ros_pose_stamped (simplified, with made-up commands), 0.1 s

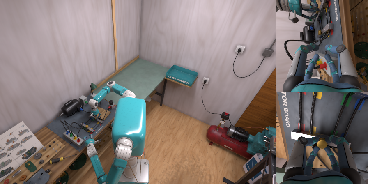R 387 -251 910, 0 1 -100, 46 -89 -1, 26, tips 0 -20 123, 20 0 123, 0 19 123, -19 0 123. L 385 16 944, 43 -84 -34, -79 -17 -59, 27, tips 0 20 123, 20 0 123, 0 -20 123, -20 0 123. Base. Camera -60 821 2226, 1 -76 -65, -100 -5 4
right_pose: {position: {x: 0.3869, y: -0.2512, z: 0.9103}, orientation: {x: -0.971, y: -0.238, z: -0.001, w: 0.003}}
right_gripper: {position: 0.0261}
right_thumb: {thumb_x: 0.0000, thumb_y: -0.0201, thumb_z: 0.1228}
right_index: {index_x: 0.0203, index_y: 0.0000, index_z: 0.1227}
right_middle: {middle_x: 0.0000, middle_y: 0.0194, middle_z: 0.1226}
right_ring: {ring_x: -0.0190, ring_y: 0.0000, ring_z: 0.1229}
left_pose: {position: {x: 0.3854, y: 0.0157, z: 0.9444}, orientation: {x: 0.518, y: -0.633, z: 0.563, w: 0.119}}
left_gripper: {position: 0.0266}
left_thumb: {thumb_x: 0.0000, thumb_y: 0.0200, thumb_z: 0.1230}
left_index: {index_x: 0.0198, index_y: 0.0000, index_z: 0.1229}
left_middle: {middle_x: 0.0000, middle_y: -0.0200, middle_z: 0.1230}
left_ring: {ring_x: -0.0196, ring_y: 0.0000, ring_z: 0.1229}
base: {forward: 0.0000, left: 0.0000, turn_left: 0.000}

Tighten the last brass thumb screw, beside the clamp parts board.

right_pose: {position: {x: 0.3875, y: -0.2512, z: 0.9130}, orientation: {x: -0.919, y: -0.395, z: 0.000, w: 0.004}}
right_gripper: {position: 0.0333}
right_thumb: {thumb_x: 0.0000, thumb_y: -0.0233, thumb_z: 0.1220}
right_index: {index_x: 0.0253, index_y: 0.0000, index_z: 0.1227}
right_middle: {middle_x: 0.0000, middle_y: 0.0244, middle_z: 0.1226}
right_ring: {ring_x: -0.0250, ring_y: 0.0000, ring_z: 0.1229}
left_pose: {position: {x: 0.3851, y: 0.0157, z: 0.9446}, orientation: {x: 0.518, y: -0.632, z: 0.563, w: 0.119}}
left_gripper: {position: 0.0267}
left_thumb: {thumb_x: 0.0000, thumb_y: 0.0200, thumb_z: 0.1231}
left_index: {index_x: 0.0203, index_y: 0.0000, index_z: 0.1227}
left_middle: {middle_x: 0.0000, middle_y: -0.0201, middle_z: 0.1231}
left_ring: {ring_x: -0.0200, ring_y: 0.0000, ring_z: 0.1228}
